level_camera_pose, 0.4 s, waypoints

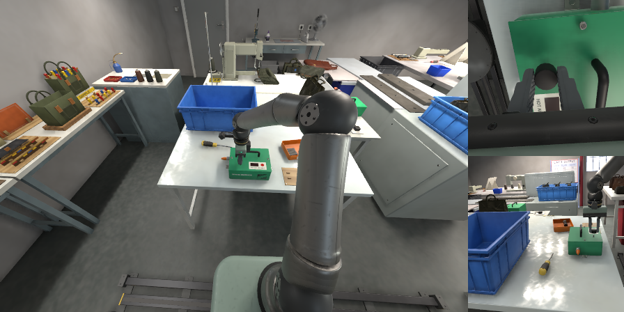R 31 584 535, 0 100 -1, 5 1 100, 25. Base. Camera 704, 0 72 69, 100 0 0
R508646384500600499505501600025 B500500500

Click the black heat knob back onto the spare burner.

R508648384500600500505500600015
